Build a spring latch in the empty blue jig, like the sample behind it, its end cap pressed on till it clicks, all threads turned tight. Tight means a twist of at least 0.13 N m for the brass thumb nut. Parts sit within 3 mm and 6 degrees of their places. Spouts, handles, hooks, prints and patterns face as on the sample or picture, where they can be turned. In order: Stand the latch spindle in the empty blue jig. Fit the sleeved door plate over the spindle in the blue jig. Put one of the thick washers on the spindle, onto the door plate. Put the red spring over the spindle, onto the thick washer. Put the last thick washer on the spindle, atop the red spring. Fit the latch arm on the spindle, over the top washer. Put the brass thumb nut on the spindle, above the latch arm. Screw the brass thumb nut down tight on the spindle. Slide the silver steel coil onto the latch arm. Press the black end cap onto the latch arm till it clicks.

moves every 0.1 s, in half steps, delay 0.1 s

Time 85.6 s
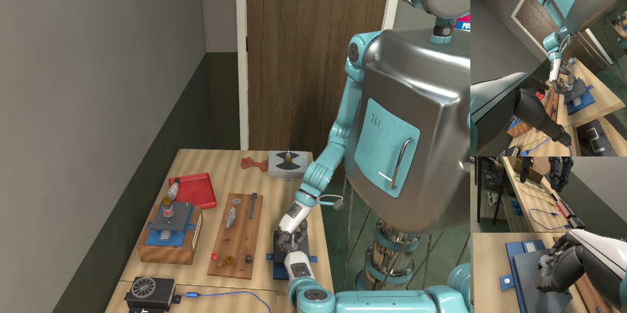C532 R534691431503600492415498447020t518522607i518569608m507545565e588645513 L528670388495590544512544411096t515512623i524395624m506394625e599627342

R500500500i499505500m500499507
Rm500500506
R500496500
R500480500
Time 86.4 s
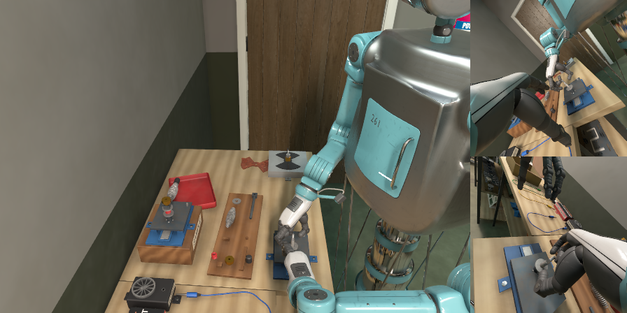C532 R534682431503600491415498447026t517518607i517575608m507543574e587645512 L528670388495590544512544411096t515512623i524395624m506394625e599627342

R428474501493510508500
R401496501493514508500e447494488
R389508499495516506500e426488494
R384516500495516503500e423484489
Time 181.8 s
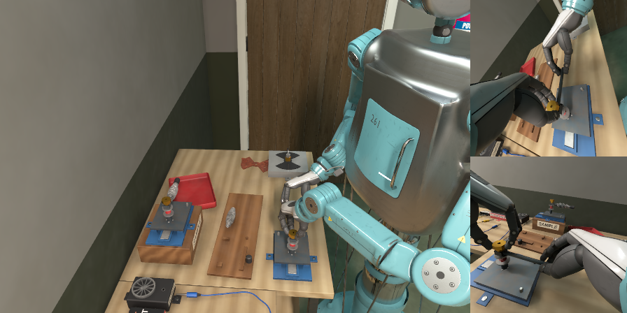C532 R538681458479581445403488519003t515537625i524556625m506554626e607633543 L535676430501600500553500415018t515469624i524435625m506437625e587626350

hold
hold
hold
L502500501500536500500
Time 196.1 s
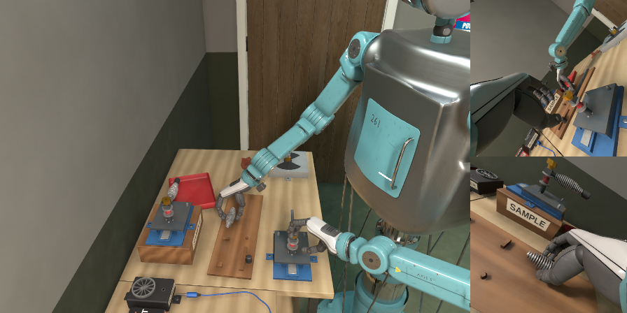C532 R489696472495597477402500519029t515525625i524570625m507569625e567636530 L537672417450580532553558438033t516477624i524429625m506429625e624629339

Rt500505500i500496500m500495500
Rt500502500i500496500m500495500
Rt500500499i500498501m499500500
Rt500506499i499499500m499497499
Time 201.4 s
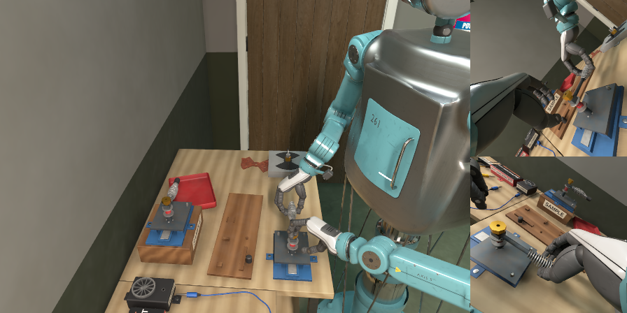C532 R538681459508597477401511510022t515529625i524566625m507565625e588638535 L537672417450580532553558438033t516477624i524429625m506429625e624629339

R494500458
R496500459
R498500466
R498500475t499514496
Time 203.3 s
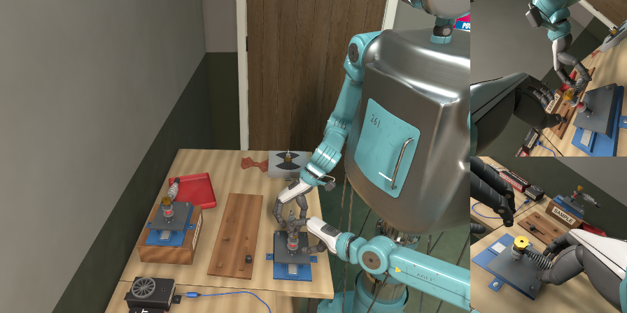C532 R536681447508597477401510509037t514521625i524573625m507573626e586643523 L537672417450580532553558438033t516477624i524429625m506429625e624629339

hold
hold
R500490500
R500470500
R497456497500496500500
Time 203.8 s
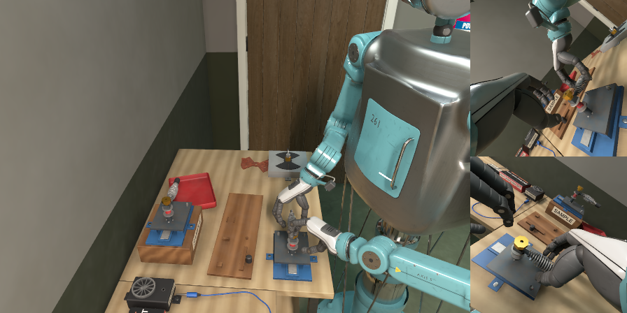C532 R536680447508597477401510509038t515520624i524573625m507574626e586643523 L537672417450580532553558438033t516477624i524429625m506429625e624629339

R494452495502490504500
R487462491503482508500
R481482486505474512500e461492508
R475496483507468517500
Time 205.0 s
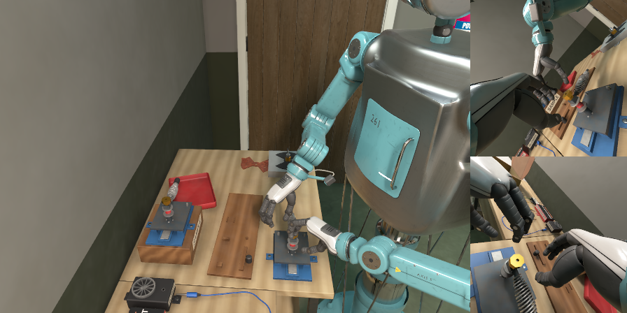C532 R523672439491599490414487450038t515520624i524573625m507574626e565636527 L537672417450580532553558438033t516477624i524429625m506429625e624629339

R475504483508464512500
R475504483509464511500
R475506483511464512500
R473506482512464513500e453474496
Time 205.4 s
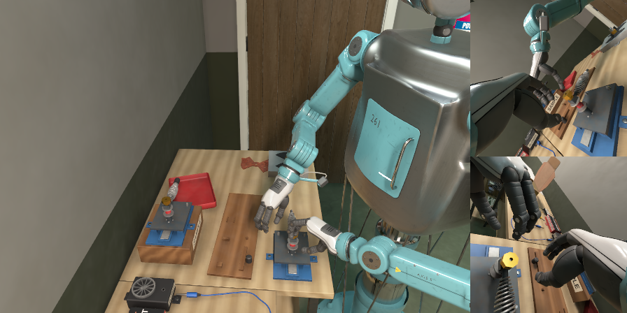C532 R517673435484599495432485429038t515520624i524573625m507574626e557632527 L537672417450580532553558438033t516477624i524429625m506429625e624629339

R473508482512464510500
R475508483512464510500
R475508483512464510500
R475508483514464512500
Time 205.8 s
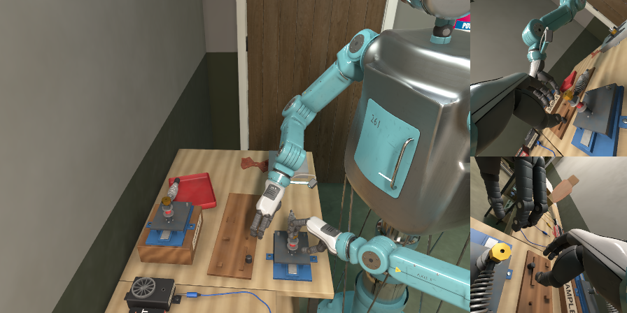C532 R512675432477597498454487412038t515520624i524573625m507574626e548626525 L537672417450580532553558438033t516477624i524429625m506429625e624629339

R473510482515464510500
R475514483516466509500
R476516482516466509500
R481524486512472508500
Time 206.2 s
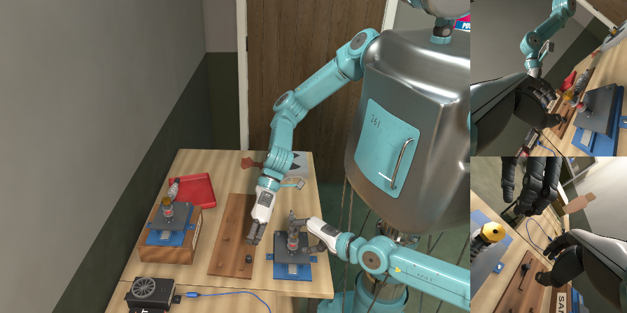C532 R506677429469595502478495403038t515520624i524573625m507574626e539621520 L537672417450580532553558438033t516477624i524429625m506429625e624629339

R487532491509480505500
R494530495
hold
R500504500
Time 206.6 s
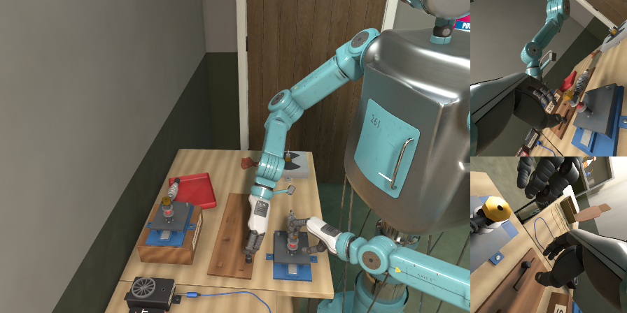C532 R503683427466594504490500400038t515520624i524573625m507574626e538620517 L537672417450580532553558438033t516477624i524429625m506429625e624629339

hold
hold
R500514500t500504500i500495500m500494499
R501528498500498500500
R503536500t500504500i500495500
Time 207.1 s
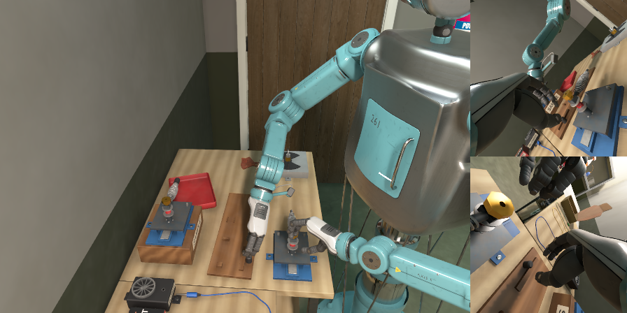C532 R503685427466594503491500400032t515522624i524569625m507570625e538621516 L537672417450580532553558438033t516477624i524429625m506429625e624629339

R501536498t500504500m500498500
R500536500t500501500
R500534500t500505499i500497499m500497499
R500526500t500499500i500501500m499500500
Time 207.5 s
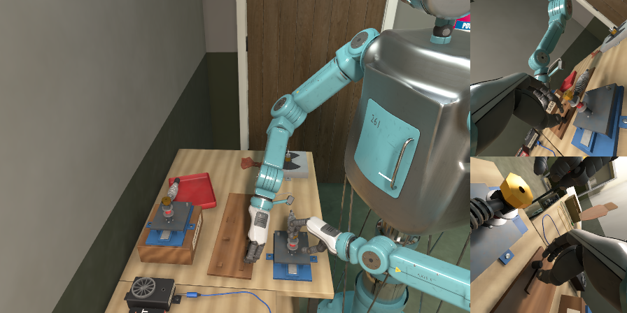C532 R504693427466594503491500400027t515525624i524567625m507567625e540623514 L537672417450580532553558438033t516477624i524429625m506429625e624629339

R500520500t500503500i500498500m500498500
Rt500499501i500501501m500501501
Rt500502500i500499500m500499500
R500500500t500499500i500501500m500501500
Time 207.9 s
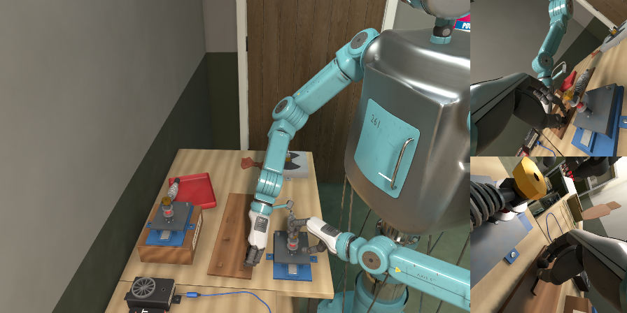C532 R503695427466594503491500400026t515526624i524567625m506567625e541624513 L537672417450580532553558438033t516477624i524429625m506429625e624629339

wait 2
Rt500504500i500495500m500496500
Ri500495500
Ri500495500m500495500
Rt500503500i500495500m500495500
Rt500503500i500495500m500496500
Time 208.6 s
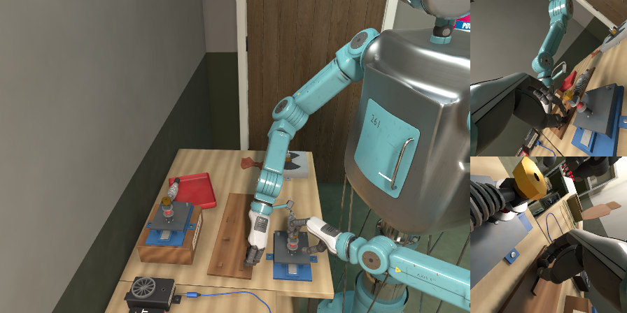C532 R503695427466594503491500400017t516530624i524562625m506563625e541624513 L537672417450580532553558438033t516477624i524429625m506429625e624629339

Ri500495500m500495500
Rt500501500i500494500m500495500
Rt500499500i500500499m500495500
Rt500504499i499498499m500500499
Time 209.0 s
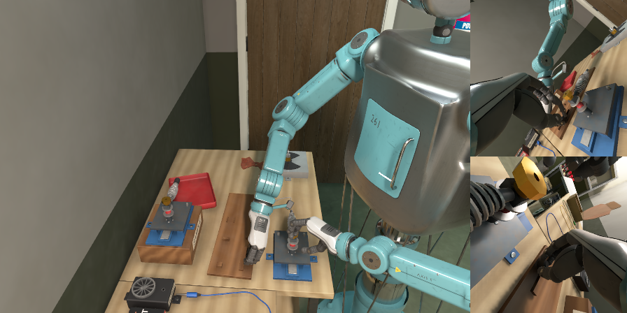C532 R503695427466594503491500400012t515530624i524557626m506558626e541624513 L537672417450580532553558438033t516477624i524429625m506429625e624629339

Rt501509498i499498499m500499499
Ri499497499m500500499
Ri499496499m500498499
R500496500t500507498i499495498m500497498
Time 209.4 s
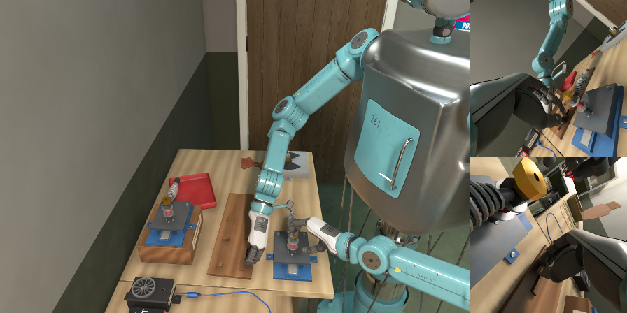C532 R503695427466594503491500400011t516532624i524558626m507559625e541624513 L537672417450580532553558438033t516477624i524429625m506429625e624629339

R500490500m500496498
R500484500
R500478500t500508498
R500474500
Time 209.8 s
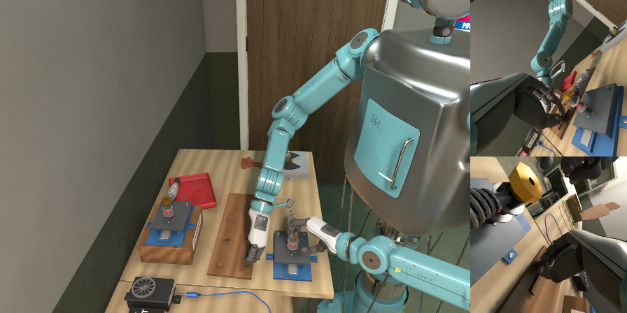C532 R504694427466594503491500400011t515532624i524557625m507558625e541624514 L537672417450580532553558438033t516477624i524429625m506429625e624629339

R499470502
R500476500t501509498i499495499
hold
R500498500
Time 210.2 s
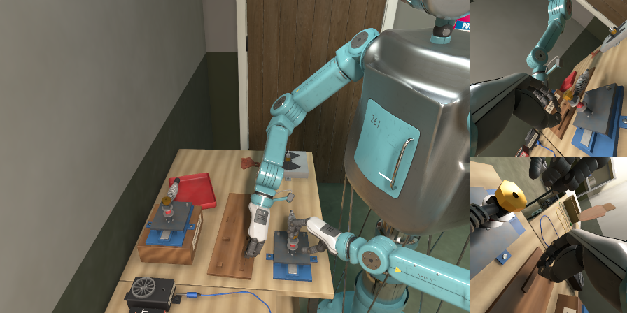C532 R504688427466594503491500400011t515532624i524557625m507558625e539622516 L537672417450580532553558438033t516477624i524429625m506429625e624629339

hold
Rt501509497m499496499
R502500501498502499500t501510497i499494498
R505492510494508495500
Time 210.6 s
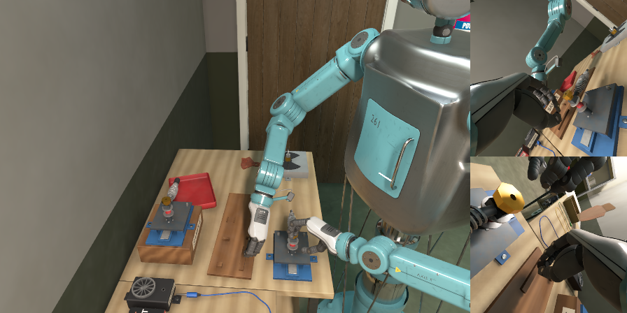C532 R504688427466594503491500400010t515532624i524557626m506558625e539622516 L537672417450580532553558438033t516477624i524429625m506429625e624629339

R510484516489516491500
R513480525485524487500
R516478527483528486500
R518478529482528484500e527506545
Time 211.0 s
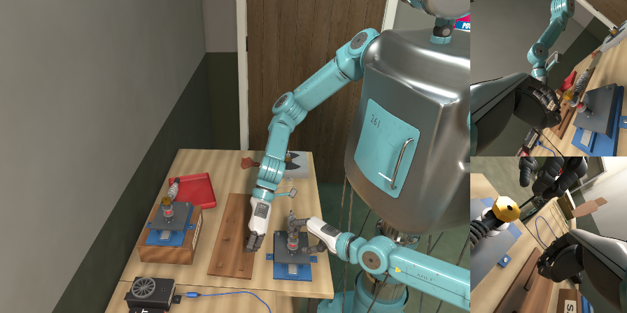C532 R506685430472596500480494402010t515532624i524557626m506558625e542623521 L537672417450580532553558438033t516477624i524429625m506429625e624629339

R519478530480528483500
R519480530482528481500
R519482530482528481500
R518484529482528481500
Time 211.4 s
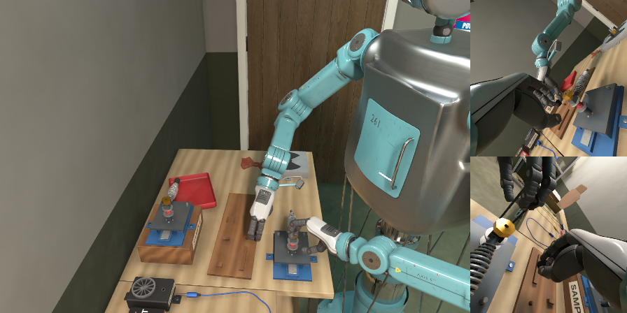C532 R510680436485598490457484411010t515532624i524557626m506558625e550625532 L537672417450580532553558438033t516477624i524429625m506429625e624629339

R518484529482528481500
R516486530482526481500
R516488530480526480500
R518490529481526479500
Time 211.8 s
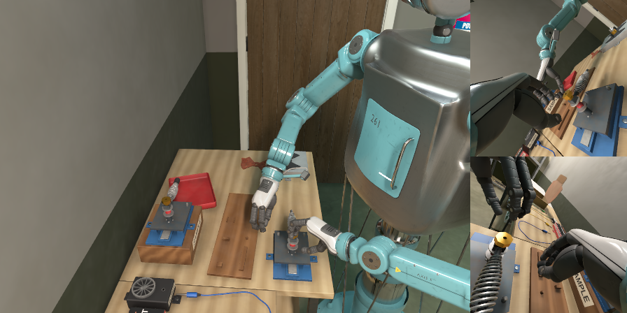C532 R514677441494598480441481422010t515532624i524557626m506558625e556626537 L537672417450580532553558438033t516477624i524429625m506429625e624629339

R518492529481526479500
R518492529480526480500
R518494529480526480500
R518494529481526479500
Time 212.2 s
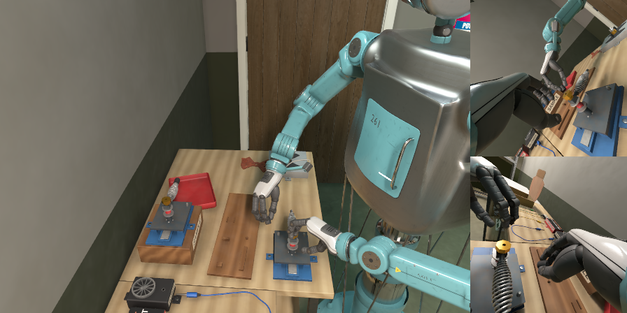C532 R518675447504594465422481440010t515532624i524557626m506558625e566626546 L537672417450580532553558438033t516477624i524429625m506429625e624629339

R518496529481524479500
R518498529480524477500
R518500529480524477500
R518502529480524477500
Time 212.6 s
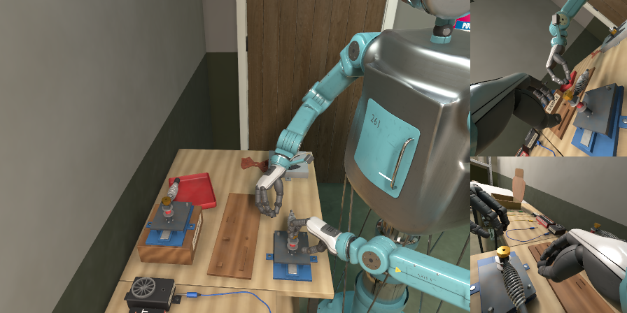C532 R522674453511586451411487457010t515532624i524557626m506558625e574625551 L537672417450580532553558438033t516477624i524429625m506429625e624629339

R517502526480524477500
R517502526480522477500
R516504527480522477500
R518506529480522477500
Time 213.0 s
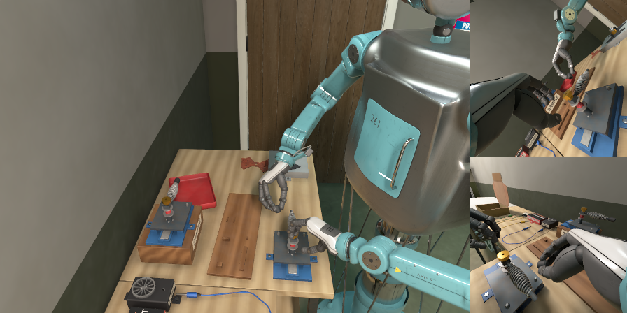C532 R526674457515577439404496472010t515532624i524557626m506558625e581624554 L537672417450580532553558438033t516477624i524429625m506429625e624629339

R519508527480522477500
R517510526478522476500
R517510526480522475500
R517512526480522475500
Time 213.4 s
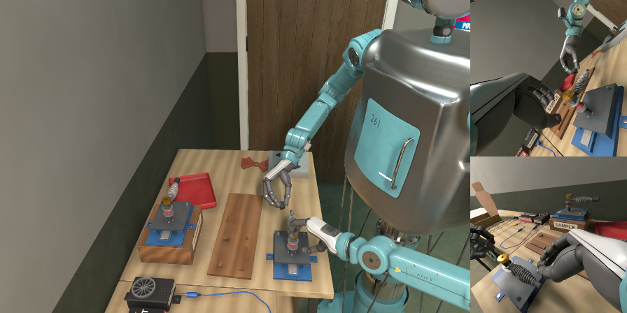C532 R530675463516563424401511489010t515532624i524557626m506558625e590621558 L537672417450580532553558438033t516477624i524429625m506429625e624629339

R517512526478522476500
R517514526478520476500
R519514524478520476500t502509497i498493497
R519516524478520476500
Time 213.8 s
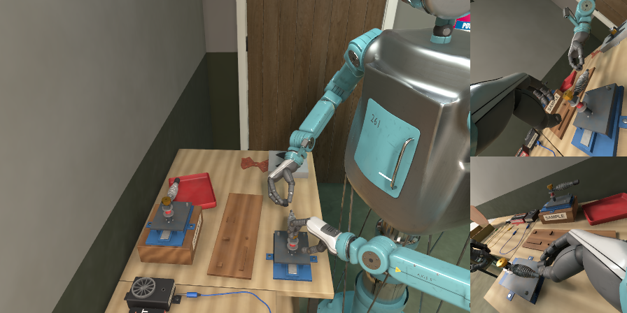C532 R533677468513547413404528501010t515532624i524557626m506558625e594619560 L537672417450580532553558438033t516477624i524429625m506429625e624629339

R519516521478520476500
R518518519478518476500
R515518510477518478500
R510518495483514483500
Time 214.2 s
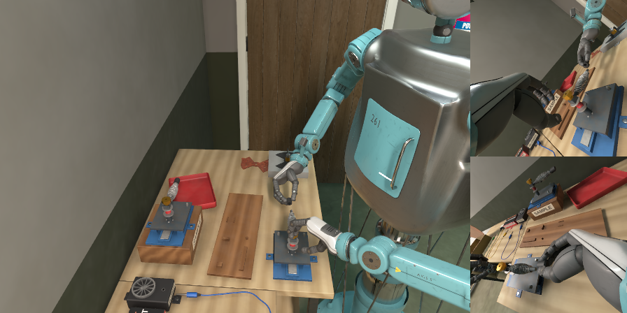C532 R537680472507531405411545508010t516532624i523556625m506558625e594616562 L537672417450580532553558438033t516477624i524429625m506429625e624629339

R504514480491508489500
R503506481
R502502491
R500500497500500500500
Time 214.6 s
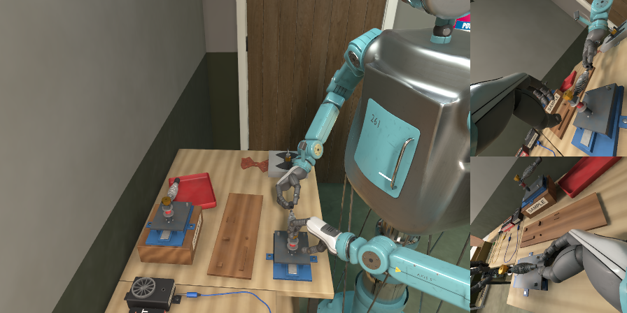C532 R538681469504524403415551509010t516532624i523556625m506558625e595619560 L537672417450580532553558438033t516477624i524429625m506429625e624629339

hold
hold
R498502496506496500500
R497502492508492499500
